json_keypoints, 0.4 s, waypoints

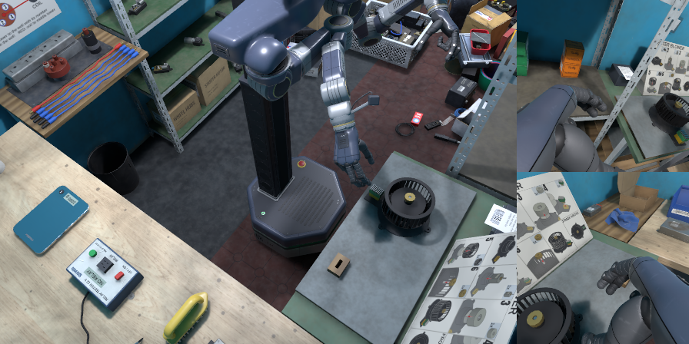R 433 -253 1117, 55 15 -82, 26 -97 0, 60, tips 15 9 124, 24 84 125, 6 84 125, -10 40 66, -22 39 59. L 403 248 1156, -2 -82 -57, -100 2 1, 80, tips 15 1 125, 24 -94 125, 6 -94 125, -10 -40 66, -21 -39 59. Base. Camera 635 -886 2060, -40 41 -82, 80 59 -10
{"right": {"points": [366.8, -270.7, 1215.6, 422.7, -214.5, 1117.1, 443.6, -291.4, 1117.3], "thumb": [14.9, 9.4, 124.1], "index": [24.0, 84.1, 125.1], "middle": [6.2, 84.1, 125.3], "ring": [-9.7, 40.0, 66.2], "little": [-21.7, 39.1, 59.3]}, "left": {"points": [406.3, 346.2, 1225.2, 353.4, 249.2, 1156.7, 453.4, 246.7, 1156.0], "thumb": [15.2, 0.9, 124.8], "index": [24.0, -94.1, 125.5], "middle": [6.3, -94.3, 125.0], "ring": [-9.8, -40.4, 65.9], "little": [-20.9, -38.8, 59.4]}, "base": [0.0, 0.0, 0.000]}

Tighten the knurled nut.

{"done": true}
